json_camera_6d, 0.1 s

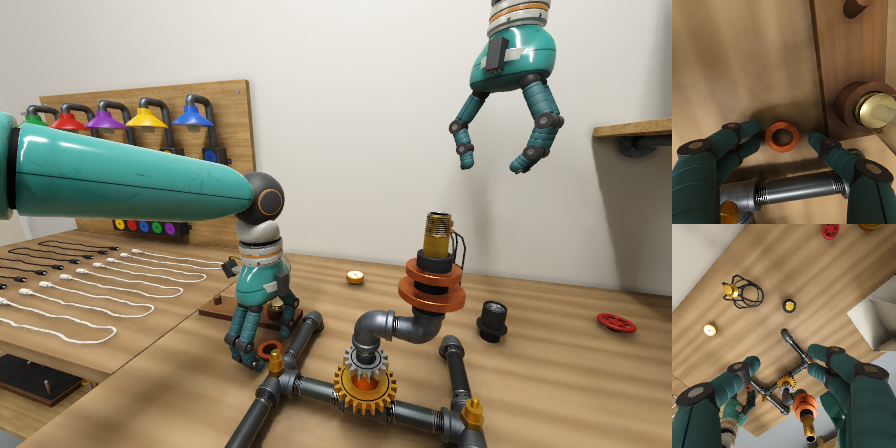R 215 -89 346, -1 96 27, 59 22 -78, 51, tips 0 -35 146, 12 34 147, -12 34 147. L -106 191 405, 0 96 27, 51 -24 83, 53, tips 0 35 145, 12 -34 146, -12 -34 146. Base. Head -4 16. Camera 312, 0 -96 -28
{"right": {"position": [0.215, -0.089, 0.346], "rotation": [0.808, -0.157, 0.568, 0.589, 0.224, -0.776], "gripper": 0.051, "thumb": [0.000, -0.035, 0.146], "index": [0.012, 0.034, 0.147], "middle": [-0.012, 0.034, 0.147]}, "left": {"position": [-0.106, 0.191, 0.405], "rotation": [-0.861, -0.139, 0.489, 0.509, -0.237, 0.828], "gripper": 0.053, "thumb": [0.000, 0.035, 0.145], "index": [0.012, -0.034, 0.146], "middle": [-0.012, -0.034, 0.146]}, "base": [0.000, 0.000, 0.000], "head": [-0.070, 0.279]}

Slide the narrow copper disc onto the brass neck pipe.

{"right": {"position": [0.215, -0.089, 0.346], "rotation": [0.808, -0.157, 0.568, 0.589, 0.224, -0.776], "gripper": 0.052, "thumb": [0.000, -0.035, 0.146], "index": [0.012, 0.034, 0.147], "middle": [-0.012, 0.034, 0.147]}, "left": {"position": [-0.106, 0.191, 0.405], "rotation": [-0.861, -0.137, 0.490, 0.509, -0.208, 0.835], "gripper": 0.051, "thumb": [0.000, 0.033, 0.145], "index": [0.012, -0.032, 0.146], "middle": [-0.012, -0.032, 0.146]}, "base": [0.000, 0.000, 0.000], "head": [-0.070, 0.279]}
